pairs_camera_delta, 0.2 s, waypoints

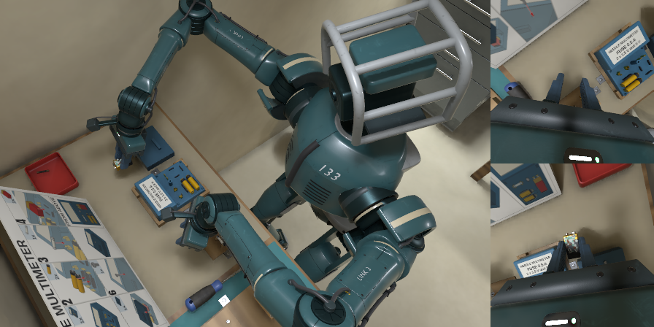R -335 -9 990, -37 64 67, -53 -74 41, 25. L -152 172 896, -49 39 78, 16 -84 52, 32. Base. Camera 970, 10 -52 -85

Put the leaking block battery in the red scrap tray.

R: position x=-61 y=+3 z=-2 rotation rx=-0.8 ry=+1.3 rz=+3.2 grip=-25 | L: position x=+33 y=+45 z=-29 rotation rx=+1.8 ry=-1.2 rz=-21.4 grip=+8 | base forward=+0 left=+0 turn_left=+0.0
